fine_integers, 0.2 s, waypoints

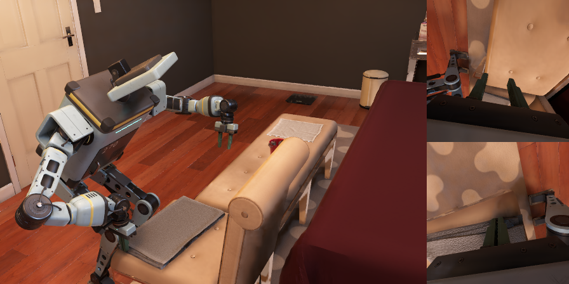R 332 -264 493, 0 1 -100, -99 12 0, 3. L 419 455 648, 0 -28 -96, 100 0 0, 43. Camera 1291 -1218 1546, -44 79 -42, 88 47 -4
33156,-26353,49304,-20794,23507,134,321,41866,45540,64807,20724,20720,-2931,4296

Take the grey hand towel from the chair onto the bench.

33056,-26360,48988,-20847,23560,180,0,41862,45518,64852,20727,20720,-2932,4296
